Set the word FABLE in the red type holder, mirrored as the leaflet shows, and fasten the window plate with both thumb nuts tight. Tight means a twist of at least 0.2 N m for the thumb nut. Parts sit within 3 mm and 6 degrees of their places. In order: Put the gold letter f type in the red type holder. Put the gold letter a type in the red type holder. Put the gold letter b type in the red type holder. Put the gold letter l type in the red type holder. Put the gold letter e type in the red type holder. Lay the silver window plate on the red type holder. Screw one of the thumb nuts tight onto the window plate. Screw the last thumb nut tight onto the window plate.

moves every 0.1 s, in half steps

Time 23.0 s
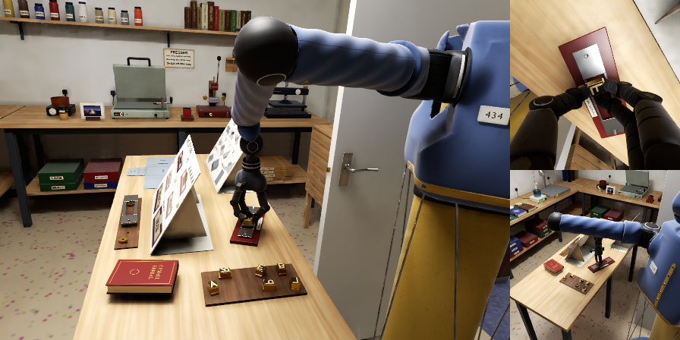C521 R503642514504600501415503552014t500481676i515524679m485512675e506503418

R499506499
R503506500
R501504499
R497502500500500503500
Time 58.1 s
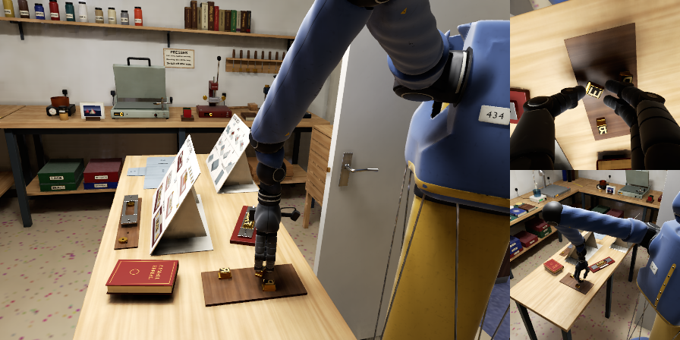C521 R513642452500600496495496400032t500473677i515526678m485527678e540470394

R503522500e507554476
R503510500e510544479
R504502501e503526492
Re497512500
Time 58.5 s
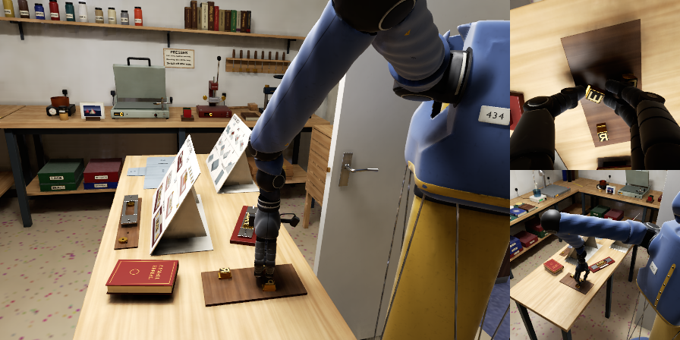C521 R513646452500600496495496400032t500473677i515526678m485527678e543478389

hold
hold
Rt500504500i500495500m500495500
Rt500505500m500494500
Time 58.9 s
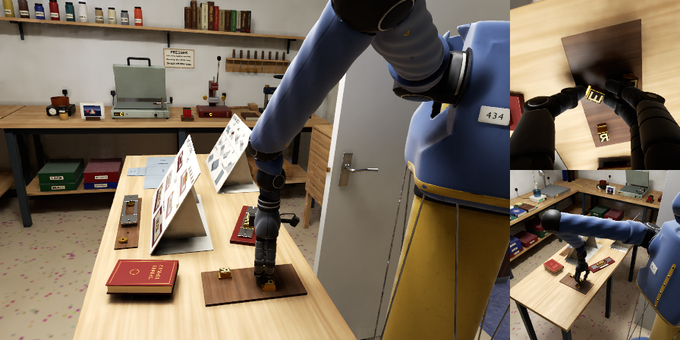C521 R513646452500600496495496400030t500473677i515526678m485526678e542478389

Rt500505500i500495500m500494500
Rt500505500i500495500m500499500
Rt500501500i500499500m500498499
Rt500505498i500497499m500494498
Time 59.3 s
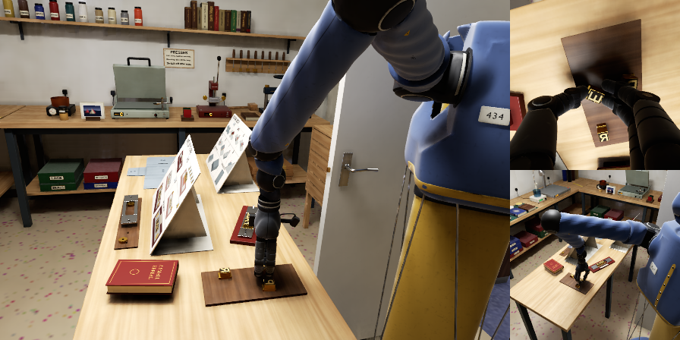C521 R513646452500600496495496400022t500478677i515520678m485523679e542478389

Rt500508497i500495498m500490497
Rt500511495i500493497m500489496
Rt500510496
R501486501t500510496i500496498m500488496
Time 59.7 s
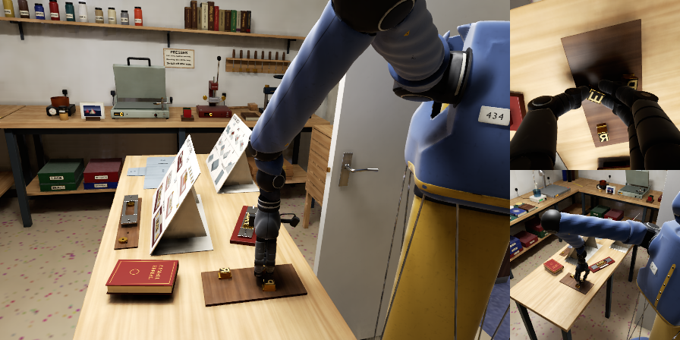C521 R513646452500600496495496400016t500480675i515514676m485523678e542478389

R500470503499498501500t500509497m500487496
R490444518496490504500i500498500
R480428537494480508500
R475440551492472517500e470484527
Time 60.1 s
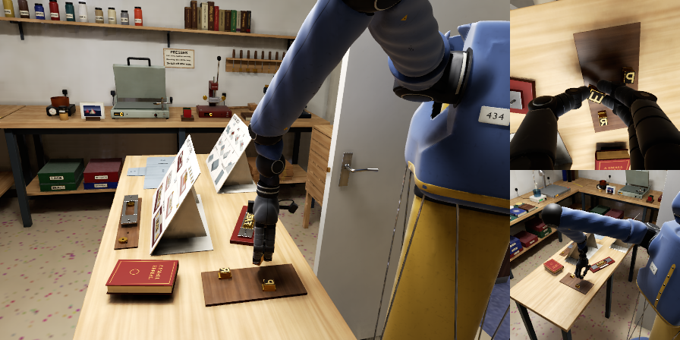C521 R510636456496600493503493400015t500480676i515512675m485523679e541470394

R473464555489468525500
R473478558487466530500
R476482558489466528500
R483488557493468527500
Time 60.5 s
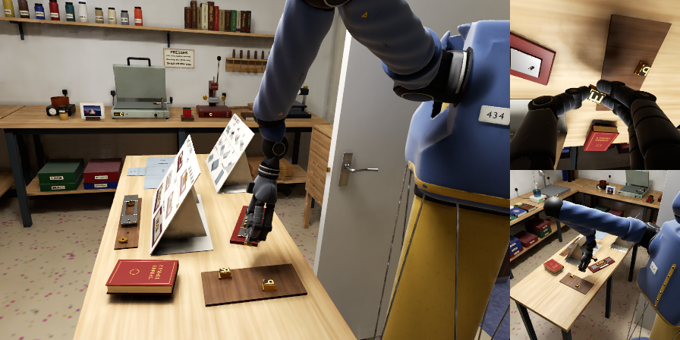C521 R504630468480596482530488405015t500480676i515511675m485523679e525470407

R487490555496470527500
R490490552497468525500
R489492554499466524500e412524616
R484494566504458521500e422532606
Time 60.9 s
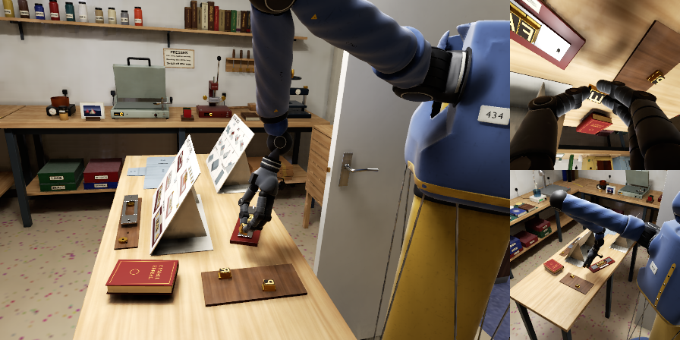C521 R500628480467591474554495416015t500480676i515511675m485523679e506472430

R484496581513450518500e434518609
R487496589520444517500e446504607
R493498603527434513500e460514579
R499498615534426503500e479530530
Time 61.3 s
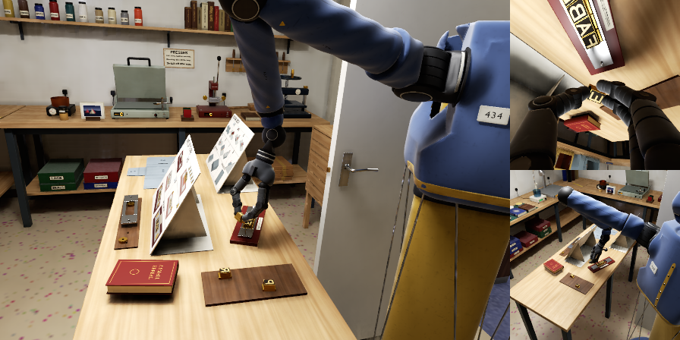C521 R497628497467590472580511441015t500480676i515511675m485523679e494474452

R504502617540424486500e499544473
R510506612542426472500
R517512605538436467500m500485495
R523518593530448467500
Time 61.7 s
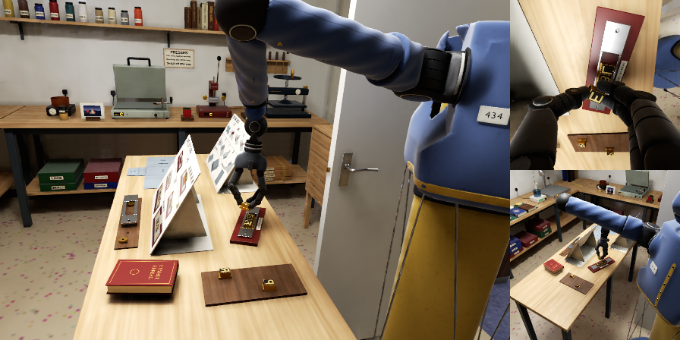C521 R499631525495599490600505503015t500480676i515511675m485523679e494485445

R523524571520462477500
R520526548511476486500
R514522525504486493500
R508512508503492497500
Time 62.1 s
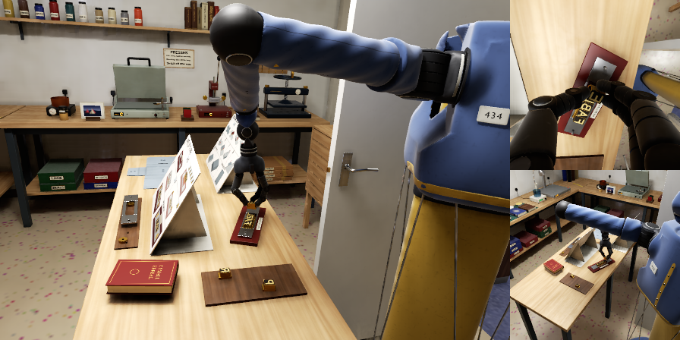C521 R503637537509600499597492524015t500480676i515511675m485523679e492496444

R504504501
R501500499
hold
R501500501
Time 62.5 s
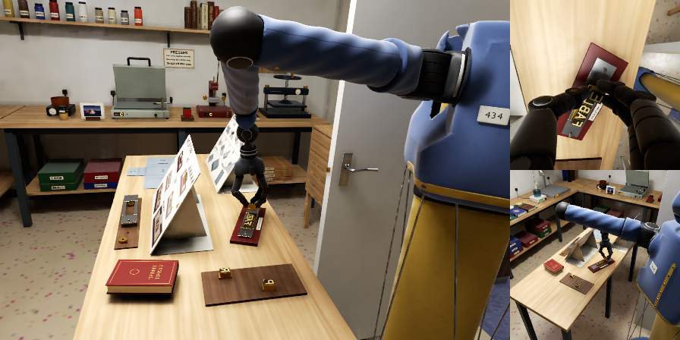C521 R503638537509600500596491525015t500480676i515511675m485523679e493497443

hold
hold
hold
R503498500500500503500
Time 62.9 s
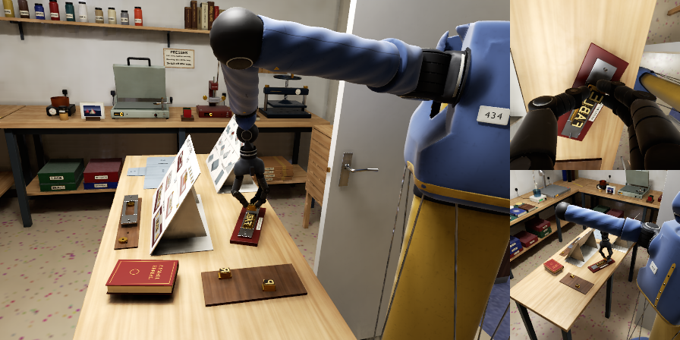C521 R503639537509600500596491525015t500480676i515511675m485523679e493498443

R503502500501498507500
R504504501501498510500
R506506500501500513500
R507506499501500513500
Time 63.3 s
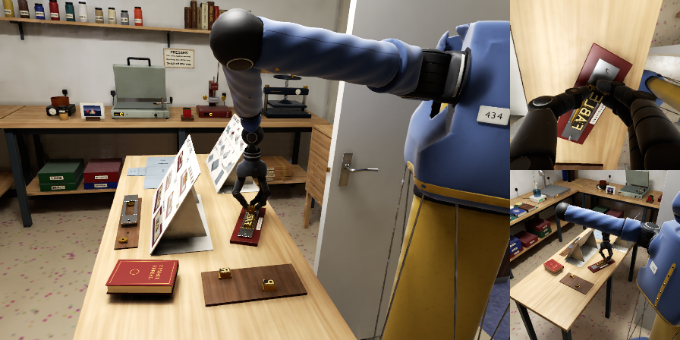C521 R503640537502600501597497526015t500480676i515511675m485523679e492498443

R506506497501500510500
R506504494501500510500
R503504494501500507500
R503506497
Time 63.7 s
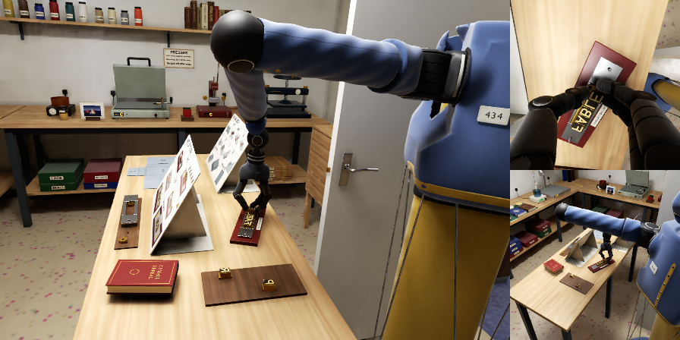C521 R503642535496600502597504526015t500480676i515511675m485523679e493499442

R504508499
R506506500
R507500501
R504500501499500493500
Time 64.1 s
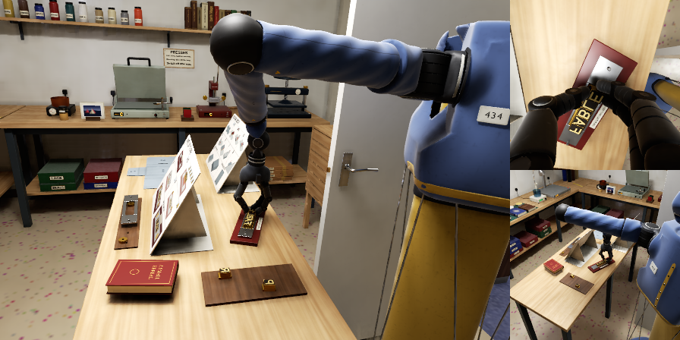C521 R504644535496600502597503526015t500480676i515511675m485522679e493501442

R499500501497500483500
R497500503497500480500
R497500503499500487500
R497498503499500493500
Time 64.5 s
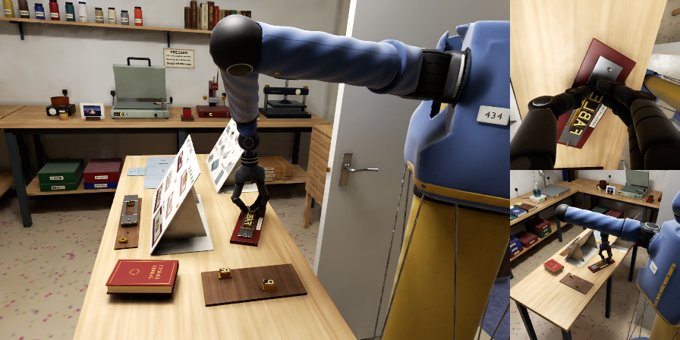C521 R503644535508600501596492526015t500480676i515511675m485523679e492501443

hold
hold
Rt500507498
Rt500504499m500493498
R503496500t500499500m500500501
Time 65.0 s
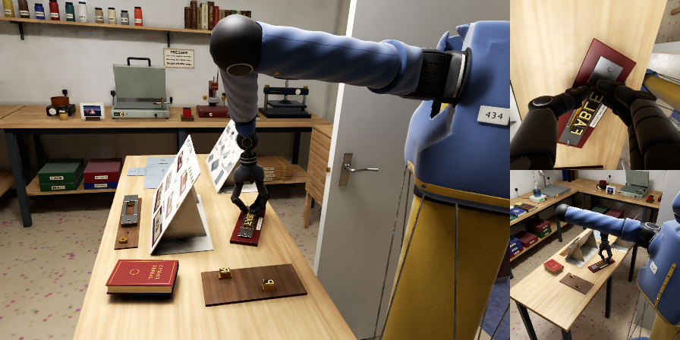C521 R503644536509600500596492526015t500480676i515511675m485523679e492501443

Rt500498500i500502500m500501500
R503492500t500497499i500503500m500502499
R504482501t500496500i500505500m500503499
R504472501t500496500i500510501m500504499
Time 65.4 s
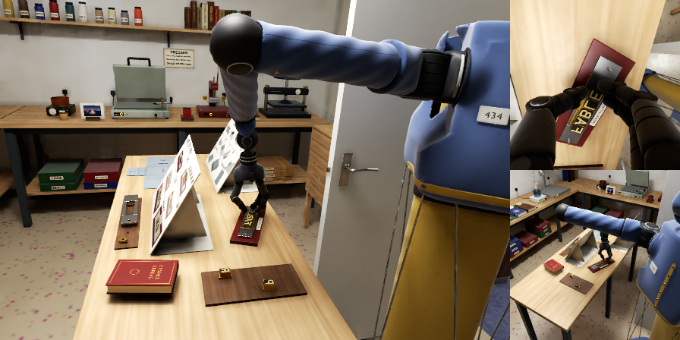C521 R503644536509600500596492526019t500478675i515513675m485525679e492500443

R501468501t500496501i500510502m500502500
R501470501t500497501i500509502
R503480500m500499500
R501490501i500503501
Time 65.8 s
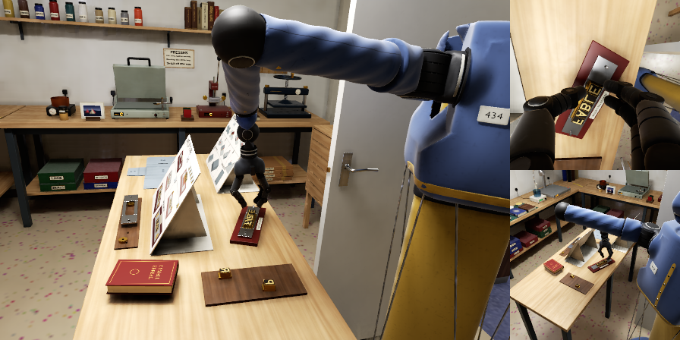C521 R503637536509600500596492526031t500473676i515524677m485528678e493497441

R501494501t500499500i500502501
hold
R504498501
hold
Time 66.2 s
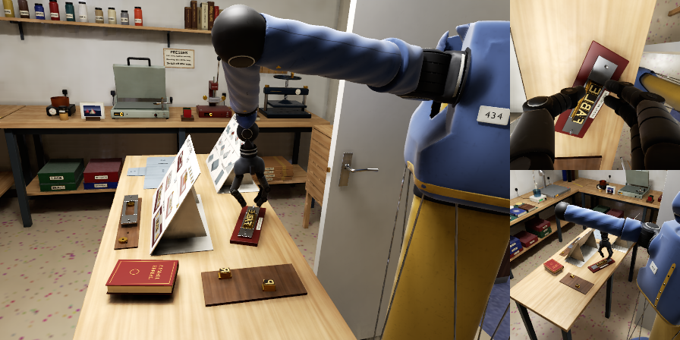C521 R503637536509600500596492526032t500472676i515526678m485527678e493497441

hold
hold
R503486500t500491500i500509500m500508500
R503468500t500485500i500516500m500515500
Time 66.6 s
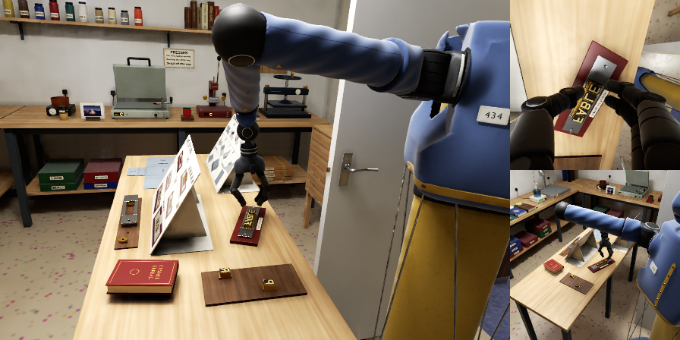C521 R503636536509600500596492526035t500471676i515528678m485528678e494496441

R501434501t500486500
R501404501499500504500
R500384500500500511500
R499374501500500517500
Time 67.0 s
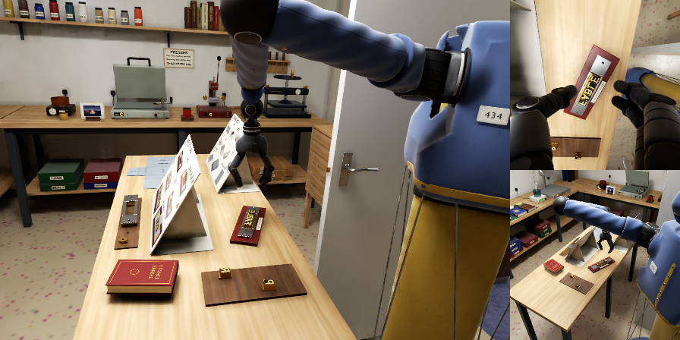C521 R502617535504600501596496526062t500457676i515542678m485542678e498485437

R492372503501498524500
R484372501500498528500
R476376501500500531500
R466378503501500533500e538418496
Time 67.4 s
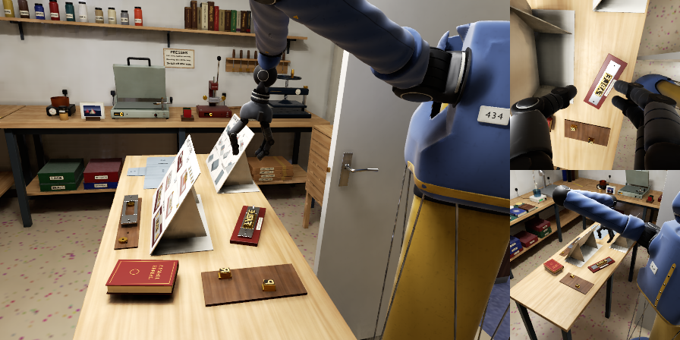C521 R497586536481598502595518526063t500457676i515542678m485542678e506466434

R452384503501500533500
R438392503501500533500
R422406504501498530500
R407420503501498524500
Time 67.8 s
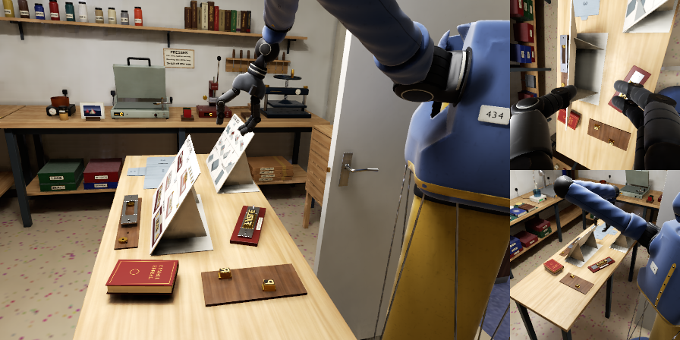C521 R481564536460591502588538527063t500457676i515542678m485542678e514451432

R393440503500500517500
R383462501500500511500e501500499
R380486504501500507500e501480518
R381504503e490490524
